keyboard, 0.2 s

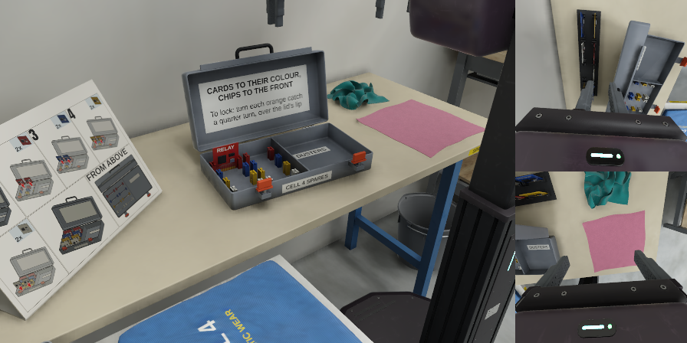R 386 310 1342, 0 100 0, 86 0 52, 110. L 46 318 1268, 2 100 -3, 53 -3 -84, 25. Base. Camera 638, 0 53 85, 100 0 0

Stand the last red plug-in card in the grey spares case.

L> a6 f15 w27 q1
